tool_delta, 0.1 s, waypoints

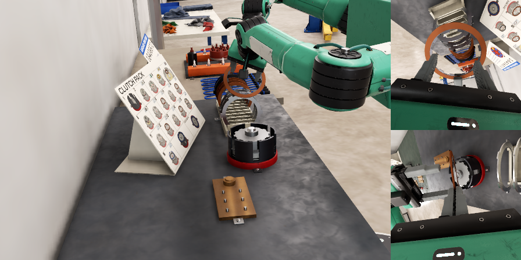R 144 324 1316, -22 68 -70, -3 71 71, 2. L 129 344 1239, -3 71 71, -88 -35 31, 68. Camera 1450, -3 39 92, 100 7 0

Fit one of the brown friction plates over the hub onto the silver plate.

R500501499500500500498 L499499527
